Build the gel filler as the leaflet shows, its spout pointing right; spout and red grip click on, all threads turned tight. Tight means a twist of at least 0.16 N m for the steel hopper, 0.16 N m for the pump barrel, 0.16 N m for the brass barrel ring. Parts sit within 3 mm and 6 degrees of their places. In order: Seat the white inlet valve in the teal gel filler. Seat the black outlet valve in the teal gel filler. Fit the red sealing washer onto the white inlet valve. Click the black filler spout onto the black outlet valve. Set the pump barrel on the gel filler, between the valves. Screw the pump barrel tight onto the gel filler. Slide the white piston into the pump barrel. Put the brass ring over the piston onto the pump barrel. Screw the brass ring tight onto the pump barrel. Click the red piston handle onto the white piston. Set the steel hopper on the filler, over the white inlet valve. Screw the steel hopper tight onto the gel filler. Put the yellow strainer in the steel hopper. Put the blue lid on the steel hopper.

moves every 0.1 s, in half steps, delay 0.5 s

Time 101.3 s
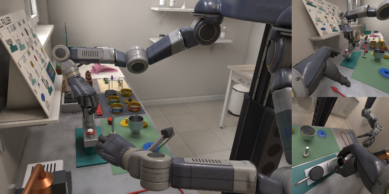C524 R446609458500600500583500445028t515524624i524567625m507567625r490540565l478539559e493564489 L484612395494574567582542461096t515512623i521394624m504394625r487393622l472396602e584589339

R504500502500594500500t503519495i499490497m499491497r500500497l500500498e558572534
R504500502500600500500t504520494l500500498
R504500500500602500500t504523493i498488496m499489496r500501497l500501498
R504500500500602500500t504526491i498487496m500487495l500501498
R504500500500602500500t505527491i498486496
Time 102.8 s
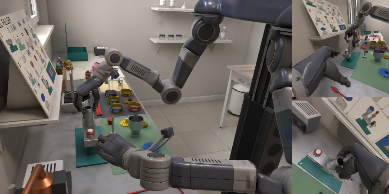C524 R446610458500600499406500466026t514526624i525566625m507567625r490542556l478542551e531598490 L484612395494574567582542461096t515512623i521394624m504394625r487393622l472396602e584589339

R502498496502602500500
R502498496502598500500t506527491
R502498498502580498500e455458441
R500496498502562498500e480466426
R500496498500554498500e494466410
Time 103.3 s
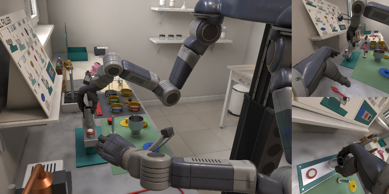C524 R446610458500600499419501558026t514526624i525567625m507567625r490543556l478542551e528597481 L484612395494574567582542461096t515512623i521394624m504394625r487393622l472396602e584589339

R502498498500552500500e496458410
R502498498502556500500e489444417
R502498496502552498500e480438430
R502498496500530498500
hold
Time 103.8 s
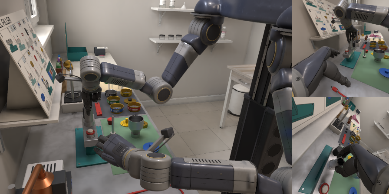C524 R446610458500600499483501598026t515525624i524566625m506567625r490543556l478542551e516588466 L484612395494574567582542461096t515512623i521394624m504394625r487393622l472396602e584589339

hold
R502498498500500500500
hold
hold
Rt504520494i498490497m499491497
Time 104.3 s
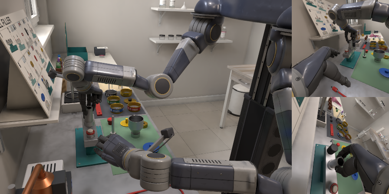C524 R446610458500600500523500597026t515526624i525566625m507567625r490543556l478542551e514577448 L484612395494574567582542461096t515512623i521394624m504394625r487393622l472396602e584589339

Rt501506499i499497499m500497499
Rt500499500i500501500m500501500
Rt500498500i500502500m500502500
Rt500497500i500503500m500503500
Rt500496500i500504500m500504500
Rt500493500i500508500m500507500r500499502l500500503
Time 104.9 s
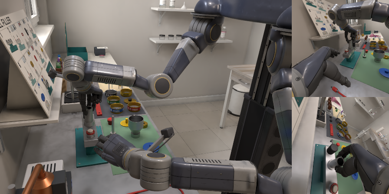C524 R446610458500600500523500597026t515526624i525566625m506567625r490543556l478542551e514576448 L484612395494574567582543461096t515512623i521394624m504394625r487393622l472396602e584589339

Ri499506500r500498506l501498505
Rt500497500i499503500m500503500r500498504l500499503
Rr500497504l501498505
R502498502500494500500r500498504e503498494
R502498502500472500500e523512487
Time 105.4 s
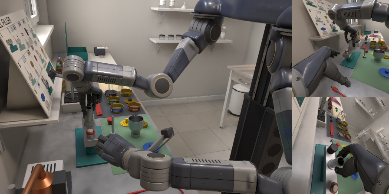C524 R446610457500600500523500597034t515522624i525571626m506571625r490543556l478542551e514576447 L484612395494574567582542461096t515512623i521394624m504394625r487393622l472396602e584589339

R502500502500446500500l500500502
R504500502500422500500r500501501l500500501
R502500502500404500500r500501501
R502500502500398500500r500501501
R502498502500398500500
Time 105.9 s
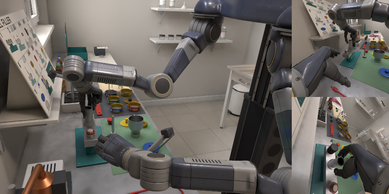C524 R445610457500600499518501598044t515517624i524576626m506577625r490539563l479539558e517578446 L484612395494574567582542461096t515512623i521394624m504394625r487393622l472396602e584589339

R502498502500400502500r500500501
R502500504500400502500
R502500504500398500500
R502500504500398500500
R502500504500398500500
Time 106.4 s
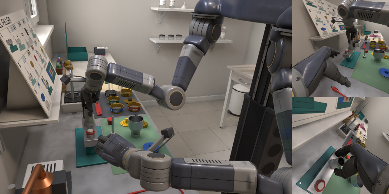C524 R446610457501600499448501586044t515517624i524576626m506577625r490540565l479539559e529591453 L484612395494574567582543461096t515512623i521394624m504394625r488393622l472396602e584589339

R500500504500398500500
R500500502498400500500
R500498502498400500500
R500498502500398500500
R500498502500396500500
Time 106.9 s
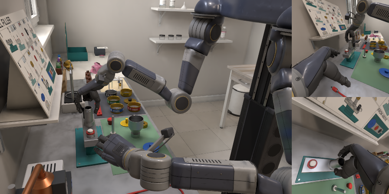C524 R446610457500600500400500506044t515517624i524576626m506577625r490540566l479539559e537599467 L484612395494574567582543461096t515512623i521394624m504394625r487393622l472396602e584589339

R502498502498398500500
R502498502498398500500
R502498502500398500500
R502498500500402500500
R500498500500418500500e444442535
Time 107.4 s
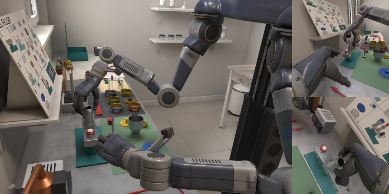C524 R446610458500600500439500421044t515517624i524576626m506577625r490540566l479539559e525595472 L484612395494574567582542461096t515512623i521394624m504394625r487393622l472396602e584589339

R500498500500432502500e455448549
R502500502500438500500e459446549
R504500502498440500500e460440535
R502500502498442500500e462436520
R502500502500462500500
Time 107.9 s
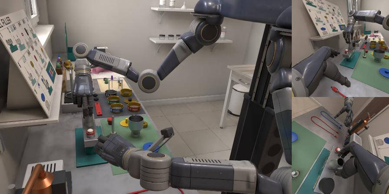C524 R446610458500600500531500405044t515517624i524576626m506577625r490540566l479539559e505581478 L484612395494574567582542461096t515512623i521394624m504394625r487393622l472396602e584589339

hold
R504498500500498500500
R504498500
Rt500502500i500497500m500497500
Rt500505500i500494500m500495500
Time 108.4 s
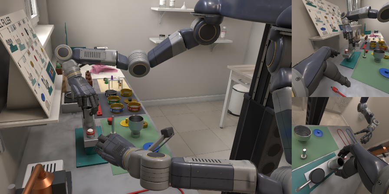C524 R445610458500600499580500440044t515517624i524576626m506577625r490540566l479539559e494566489 L484612395494574567582542461096t515512623i521394624m504394625r487393622l472396602e584589339

Rm500495500
Rt500504500i500494500m500495500
Rt500504500i500494500m500495500
Ri500494500m500495500
Rt500504500i500499500m500495500
Rt500499500m500494500
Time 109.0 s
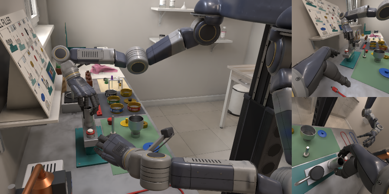C524 R445610458500600500583499445040t515519624i524574626m506574625r490540566l479539559e493564489 L484612395494574567582542461096t515512623i521394624m504394625r487393622l472396602e584589339

Rt501513497i499491497m500494497r500500499
Rt503529491i498482495m499487494r500500497l500500497
Rt505541482i497477492m499481490l501500497
R502498502500522500500t504535486i497480494m499484493r500500497
R502498502500550500500t505535486i496479493m500483493r500500497l501501498
R502498502500574502500t505537484i496478492m500482492l500500498e542558537
R504500502500594502500i496477492m500481492r500500497l500500498
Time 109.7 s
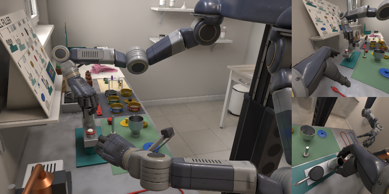C524 R446610458501600500583499445028t515524624i524568626m506566626r490540566l479539559e493564489 L484612395494574567582542461096t515512623i521394624m504394625r487393622l472396602e584589339

R504500502500604500500t506541480i496475490m498479490r500500497l500500498
R504500502500606500500t507542480m498479490l500501498
R504500500500606500500t508542480r500501498l500501498
R502500500500608500500l500501498
R504500500500606500500
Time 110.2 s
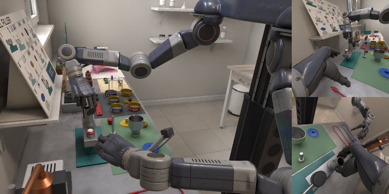C524 R445610458500600500553500415025t514526624i524566626m507566625r491540561l479540555e502577495 L484612395494574567582542461096t515512623i521394624m504394625r487393622l472396602e584589339

R504500500500606500500t509542480r499501499l500501499
R504500500500606500500
R504500498500606500500
R506500497502606500500r500501499
R506500497502604498500
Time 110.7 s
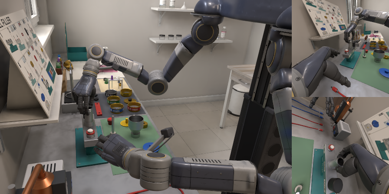C524 R446610458500600500464500407024t513526624i523566626m506566625r491540558l479541552e519592495 L484612395494574567582542461096t515512623i521394624m504394625r487393622l472396602e584589339

R504500496502604498500
R504500496502606500500
R504500496502606500500
R502500496502606498500e438462453
R502498496502594498500
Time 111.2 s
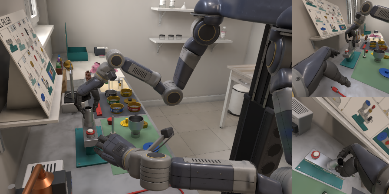C524 R446610458500600499402500481024t514526624i523567626m507566625r490541557l478542551e533600487 L484612395494574567582542461096t515512623i521394624m504394625r487393622l472396602e584589339

R502498496502576498500
R502498496500568498500
R502496498500564500500e478466428
R502496498500560498500e493462404
R504496498500556498500t514542479i497477491m498478489r500501499e494454408
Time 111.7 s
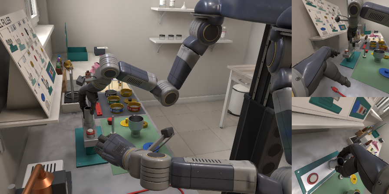C524 R446610458500600499431500573025t514526624i523566626m507565625r490542556l478542551e524595477 L484612395494574567582542461096t515512623i521394624m504394625r488393622l472396602e584589339

R504498498500552498500e487448425
R506498497500546498500t517542480m498477489e483446440
R506496495500530498500
Rt519541480m501479490
hold
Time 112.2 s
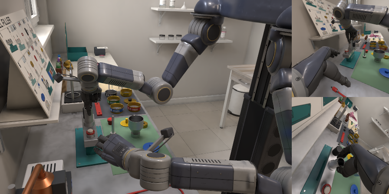C524 R445610458499600499490501599024t508527623i523565625m507567625r490542556l478542551e516586460 L484612395494574567582542461096t515512623i521394624m504394625r487393622l472396602e584589339

Rt521541480i497476491
Rt517534486i497480493m500483493
Rt506514497i498492498m499493498
Rt498499500i497501500m499500500
Rt498498500i499502500m499502500
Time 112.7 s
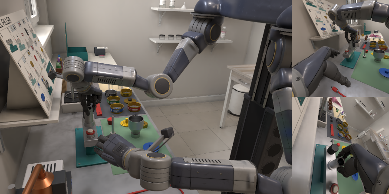C524 R445611458500600500522500598022t506528623i524565625m504565625r490543556l478542551e514577448 L484612395494574567582542461096t515512623i521394624m504394625r487393622l472396602e584589339

Rt500497500i499503500m500503500
R502498498t501496499i499503499m500503499
Rt504490500i499509499m500510499r500498503l500500502
Rt506492501i498509499m501511499r500498506l500499503
Rt506495501m501507500r500499505l501497504
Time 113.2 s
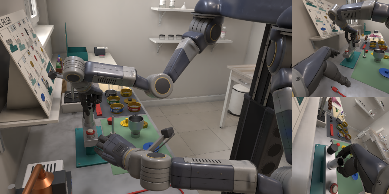C524 R446610458500600500522500597024t507527623i525566626m505566625r490543556l478542551e514576448 L484612395494574567582542461096t515512623i521394624m504394625r487393622l472396602e584589339

Rt505499501i500501500m501500500r500499503l501498505
R502496502r500500502l500500503
R502484502i501498500r500500502l500500503e500488486
R502470502r500500502e501480474
R503458506500496500500r500500502e501480476
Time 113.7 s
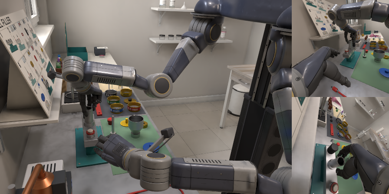C524 R446610457500600500523500597043t510518623i524576625m505577625r490541559l478541553e514576448 L484612395494574567582542461096t515512623i521394624m504394625r487393622l472396602e584589339

R502452514500490500500r500500502l500500501e504486481
R499462526500480500500r500500502e509496487
R496476539500470500500e515508494
R490488551502466500500e516514498
R486498558502464502500e515518504
